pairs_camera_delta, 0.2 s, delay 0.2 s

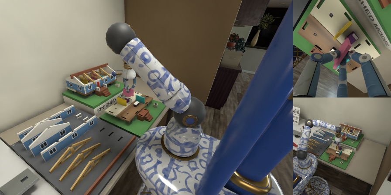R -118 -48 864, -7 87 49, 20 -47 86, 2, tips 0 -12 145, 7 5 143, -5 5 146. Base. Camera 558, 7 -86 -51

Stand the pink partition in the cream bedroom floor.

position x=+1 y=+8 z=+85 rotation rx=-0.9 ry=+14.9 rz=+8.7 grip=+22 thumb thumb_x=+0 thumb_y=+25 thumb_z=-16 index index_x=-22 index_y=-17 index_z=-19 middle middle_x=+26 middle_y=-22 middle_z=-26 | base forward=+0 left=+0 turn_left=+0.0
